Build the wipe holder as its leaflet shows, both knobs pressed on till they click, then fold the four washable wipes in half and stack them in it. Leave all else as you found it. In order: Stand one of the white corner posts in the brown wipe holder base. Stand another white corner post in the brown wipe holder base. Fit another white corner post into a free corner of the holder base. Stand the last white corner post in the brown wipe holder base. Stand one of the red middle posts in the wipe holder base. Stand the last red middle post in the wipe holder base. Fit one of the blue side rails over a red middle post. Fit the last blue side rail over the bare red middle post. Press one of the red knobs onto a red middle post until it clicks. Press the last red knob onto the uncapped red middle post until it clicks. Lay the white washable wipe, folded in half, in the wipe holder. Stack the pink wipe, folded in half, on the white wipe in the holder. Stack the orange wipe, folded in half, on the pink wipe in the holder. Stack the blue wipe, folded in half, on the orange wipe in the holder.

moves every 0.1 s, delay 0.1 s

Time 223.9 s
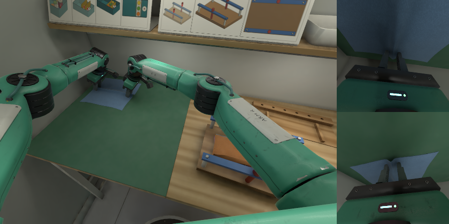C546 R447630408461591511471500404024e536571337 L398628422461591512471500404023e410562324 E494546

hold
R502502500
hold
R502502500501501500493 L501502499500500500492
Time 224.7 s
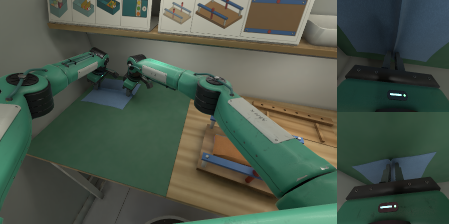C546 R447630408461591512471500404012e536571337 L398628422460591512471500404012e410561324 E494546

hold
L501502498
R502502499
R502502499500500499495 L501502499499500499495
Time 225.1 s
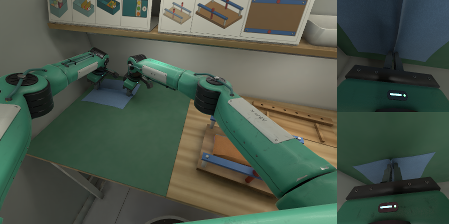C546 R447630408461591512471500404008e536571337 L398628422460591512471500404007e409561324 E494546

hold
L501503498500500500500
L501502498
hold
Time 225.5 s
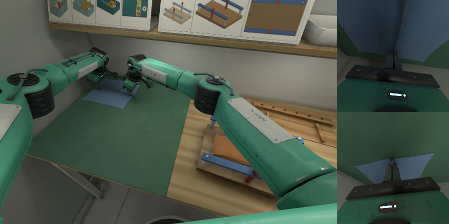C546 R447630408461591512471500404002e536571337 L399628422461591512471500404002e410562324 E494546

R501503499
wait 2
R501497498503500499500 L501497497503500499500
R502491496506500498500 L501491495506501498500
R502481491510500497500 L501482490510501496500
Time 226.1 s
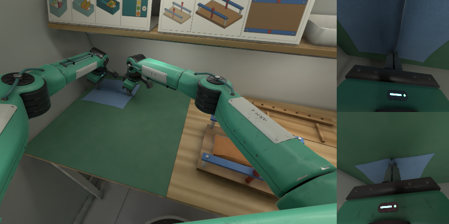C547 R447629407462591514471503404002e537571337 L399628422461591514471503404002e408561323 E494546

R503473486513500497500 L502475486512500495500
R504470483515500496500 L504471482515500495500
R506472481515500496500 L506472481515500495500
R506474479513500496500 L506473479513500495500e465481474
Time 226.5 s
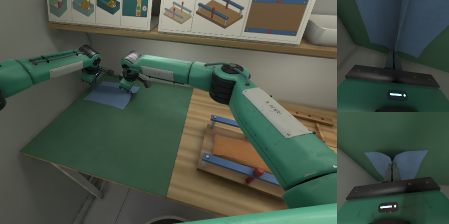C546 R448619402467589531472522407002e547563340 L400618416467589532471522407002e389552314 E494546

R507474477509500497500 L507473478509500496500
R508473477505500498500 L508473477505500498500
R508473477 L508473477
R509474477 L508474477
